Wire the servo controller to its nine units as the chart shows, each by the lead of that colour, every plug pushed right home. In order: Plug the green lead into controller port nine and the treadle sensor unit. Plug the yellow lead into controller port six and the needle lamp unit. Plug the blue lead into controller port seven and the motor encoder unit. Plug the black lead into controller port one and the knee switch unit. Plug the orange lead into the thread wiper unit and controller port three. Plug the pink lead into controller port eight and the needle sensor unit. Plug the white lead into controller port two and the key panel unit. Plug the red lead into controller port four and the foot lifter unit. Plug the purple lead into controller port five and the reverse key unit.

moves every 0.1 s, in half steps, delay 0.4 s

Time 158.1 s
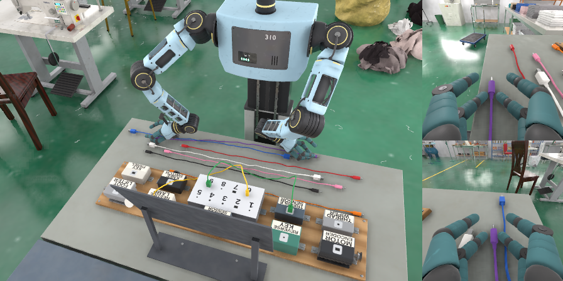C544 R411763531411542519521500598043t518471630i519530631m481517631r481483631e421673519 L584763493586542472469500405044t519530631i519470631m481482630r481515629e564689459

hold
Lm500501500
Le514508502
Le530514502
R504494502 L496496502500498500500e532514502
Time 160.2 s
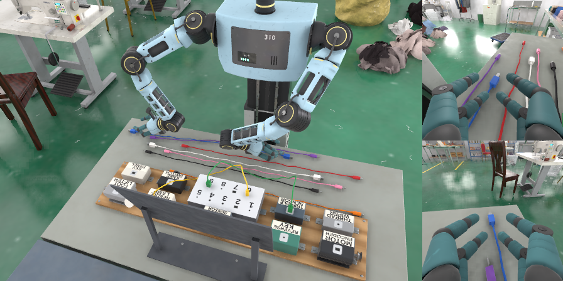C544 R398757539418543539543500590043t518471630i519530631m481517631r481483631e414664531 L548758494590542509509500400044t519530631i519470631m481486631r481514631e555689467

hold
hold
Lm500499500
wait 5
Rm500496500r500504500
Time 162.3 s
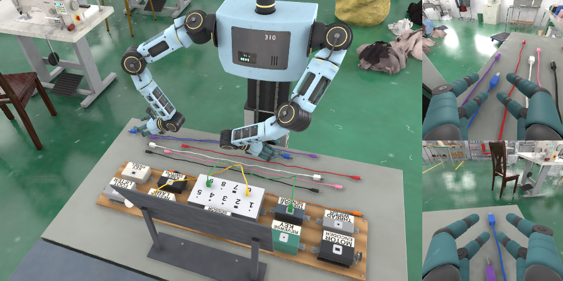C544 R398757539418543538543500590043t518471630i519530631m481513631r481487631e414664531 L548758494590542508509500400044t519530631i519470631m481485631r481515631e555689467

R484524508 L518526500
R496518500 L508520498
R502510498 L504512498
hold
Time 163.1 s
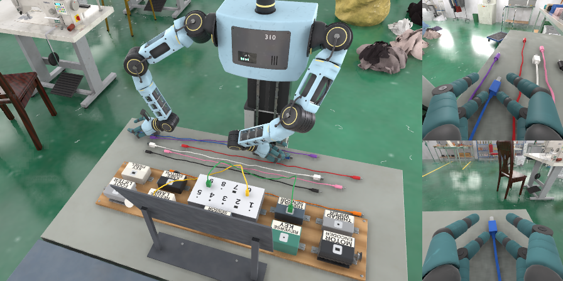C544 R389764543415542532535500594043t518471630i519530631m481513631r481487631e415667534 L556764495591542504504500400044t519530631i519470631m481485631r481515631e559691467

R502500502 Lm500499500
hold
R502500502
Lm500499501r500502501
hold
R502498500
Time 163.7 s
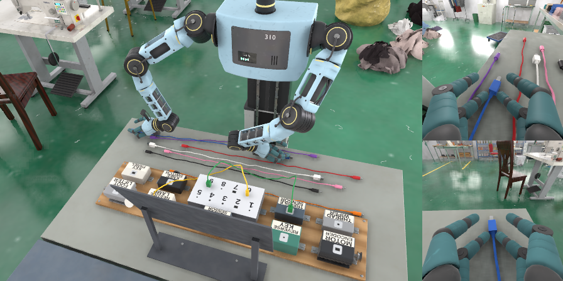C544 R389764543415542532535500594043t518471630i519530631m481513631r481487631e415667534 L556764495591542503504500400044t519530631i519470631m481485631r481515631e559691467

hold
hold
hold
R502500502
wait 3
Rr500501499 Lm500517493r500483493
hold
Lm500514494r500486494
Rr500501499 Lm499510495r499491496
Rm500499499 Lm499510495
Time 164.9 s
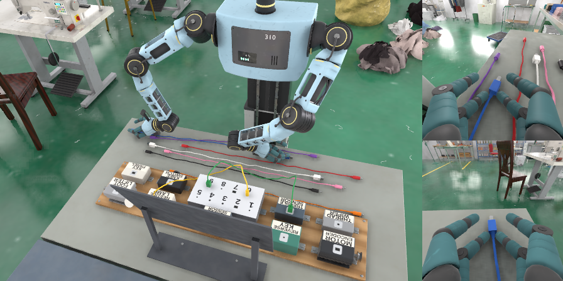C544 R389764543415542532535500594043t518471630i519530631m481513631r481487631e415667534 L556764495591542504504500400044t519530631i519470631m481487631r481514631e559691467

Rr500500501 Lm499510495r499492497
Rm500498499 Lm499510495r499492497
Lm499510495r499492497
Rm500499500r500499500 Lm499510495r499492497
Rm500500501r500498500
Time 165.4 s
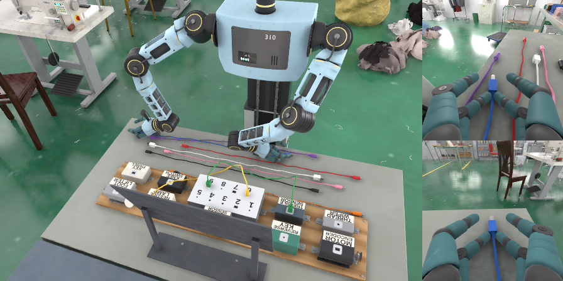C544 R389764543415542532535500594043t518471630i519530631m481512631r481488630e416667534 L556764495591542503504500400044t519530631i519470631m481491629r481509630e559691467

hold
Rm500501501r500498500
hold
Rm500502500
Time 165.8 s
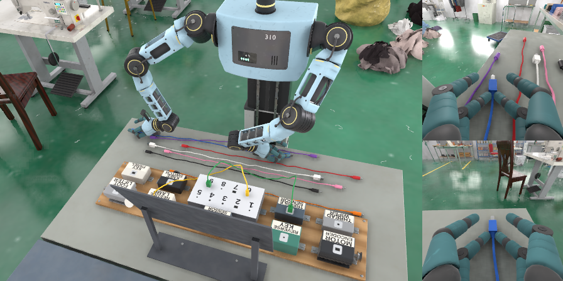C544 R389764543415542532535500594043t518471630i519530631m481512631r481488631e415667534 L556764495591542503504500400044t519530631i519470631m481491629r481509630e559691467

Rr500501500
Rr500510497
Rm500494499r500516493
Rm500483493r500516493
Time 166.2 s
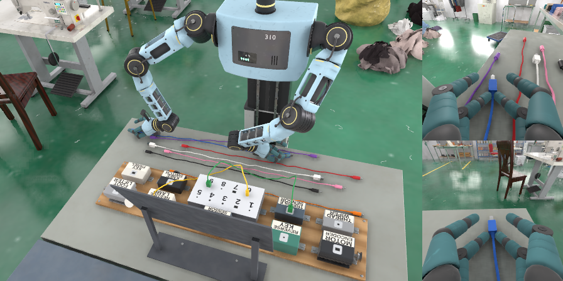C544 R389764543415542532535500594043t518471630i519530631m481512631r481486631e415667534 L556764495591542503504500400044t519530631i519470631m481491629r481509630e559691467

Rr500516492
Rr500515491
Rm500485493
hold
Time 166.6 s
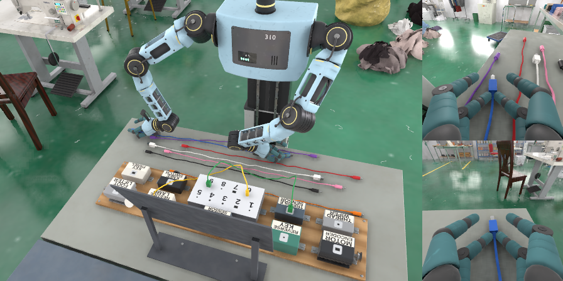C544 R389764543415542532535500594043t518471630i519530631m481512631r481494629e415667534 L556764495591542503504500400044t519530631i519470631m481491629r481509630e559691467

hold
hold
hold
R518480494500500498500 L488484500500502504500
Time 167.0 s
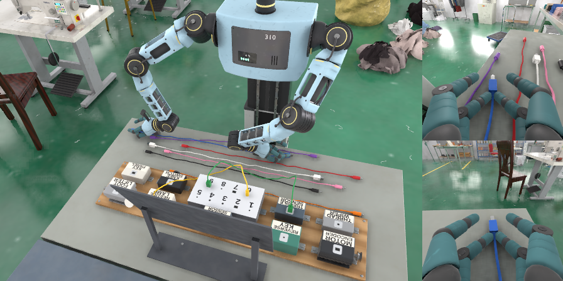C544 R389764543415542532535500594043t518471630i519530631m481512631r481494628e415667534 L556764495591542503504500400044t519530631i519470631m481491629r481509630e559691467

R536462484498500494500 L476466496500502508500
R558442467496500486500 L470448482502504516500
R575436449492502478500 L478438462504504524500e511448420
R585438431490502470500 L499442438506506532500e533434400
R589446421488502468500 L519450420506506534500
R589452413488500466500 L531456408506506536500
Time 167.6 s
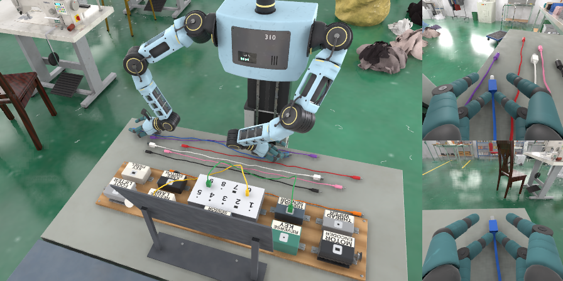C544 R391761542416543532535500594043t518471630i519530631m481512631r481494628e414665535 L554761495590544503503500400044t519530631i519470631m481491629r481510630e558690466

R589456411488500464500 L537460404506506536500
R589458411488502464500 L537462404506506536500
R589458411488502462500 L535464406506506536500
R589458411488502462500 L535464406506508534500
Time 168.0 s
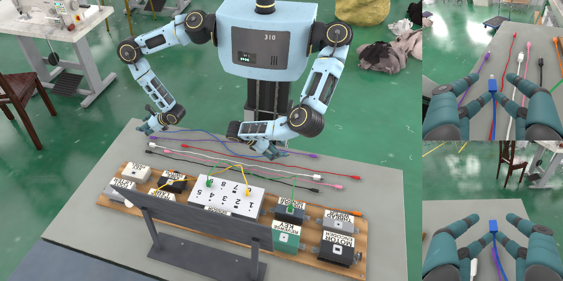C544 R407751529426560529536499593043t518471630i519530631m481512631r481494628e411655540 L552751483579561501499503400044t519530631i519470631m481492629r481510630e567677446

R589460411488500462500e496486470 L535464404506508534500e618432471
R589460411488502462500e498488462 L537464404506508536500e626438487
R591460411486502462500e500490458 L537466404506506536500
R591460411486502462500 L537468404504506536500
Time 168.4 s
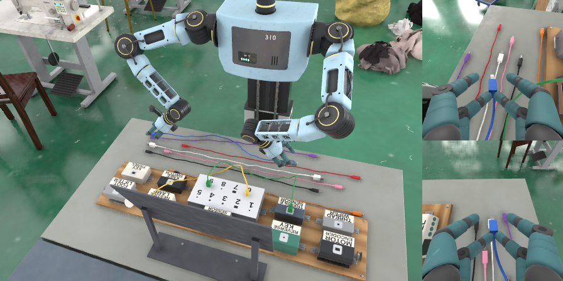C544 R420744515439575526536497593043t518471630i519530631m481512631r481494628e410653539 L557746468565576501495506400044t519530631i519470631m481492629r481510630e581667436

R591460411486502462500 L537470402504506536500
R589462411488500462500 L535472402504508536500
R589462411488500462500 L535476402504508536500
R589462411488502462500 L535480400504508536500
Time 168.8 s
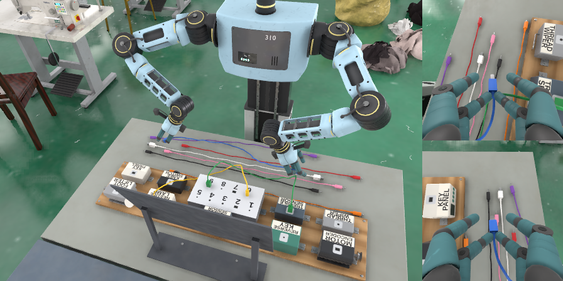C544 R438737498460590519536496593043t518471630i519530631m481512631r481494628e410650531 L563739449544590502488508401044t519530631i519470631m481492629r481510630e607653433

R589462411486502462500 L535482400504506538500
R589464413486502462500e517498444 L535482400504506538500
R589464413486502462500 L535482400504506538500
R591468411486502462500 L535482400504508538500
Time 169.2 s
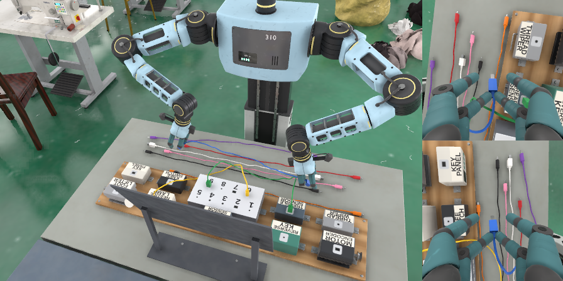C544 R454731482481597513535494593043t518471630i519530631m481512631r481494628e411650522 L569735432523597504482508402044t519530631i519470631m481492629r481510630e625646440

R591474409486502462500 L533484400504508538500
R591484409488502462500 L531486400504508538500
R591494411488502462500 L531486398504506536500
R593502411486502462500 L531486398504506536500
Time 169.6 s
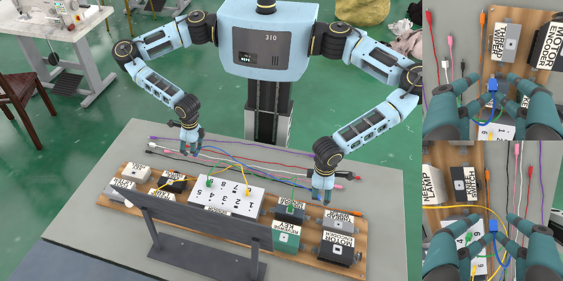C544 R469725466503600506535493593043t518471630i519530631m481512631r481494628e414650513 L574732414501600507476507403044t519530631i519470631m481492629r481510630e633644446

R587516415486502464500 L531490398504506536500
R565552437488502470500 L531496398504506532500
R538586462490502478500 L527506404502506526500
R516590486e522542496 L517518432500504516500
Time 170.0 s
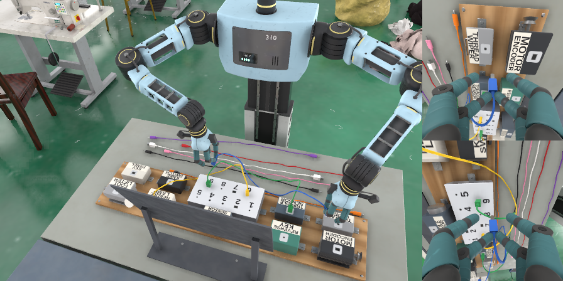C544 R486722450525597500534491594043t518471630i519530631m481512631r481494628e420655503 L579730396479597511471505404044t519530631i519470631m481492629r481510630e632646445

R502572498 L506528464
R498542504 L500524490
R498518504498500498500
hold
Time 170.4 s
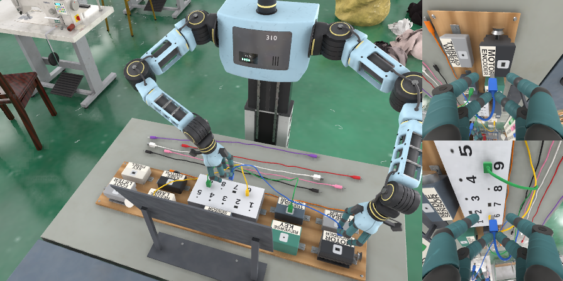C544 R497729439539592496533490594043t518471630i519530631m481512631r481494628e425661499 L584729379463592515467502405044t519530631i519470631m481492629r481510630e624650440

hold
hold
hold
hold
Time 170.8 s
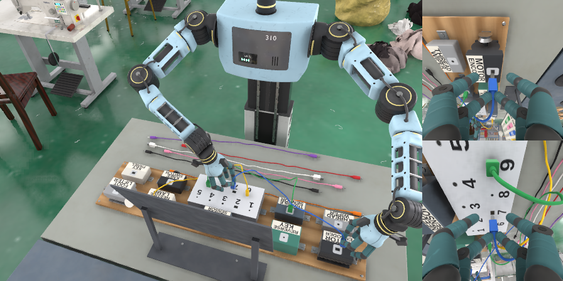C544 R497739439542591494533491594043t518471630i519530631m481512631r481494628e427665499 L585733374460590515467501406044t519530631i519470631m481492629r481510630e616655437

L498496506
R496500504 L498494506
hold
hold
L498498504
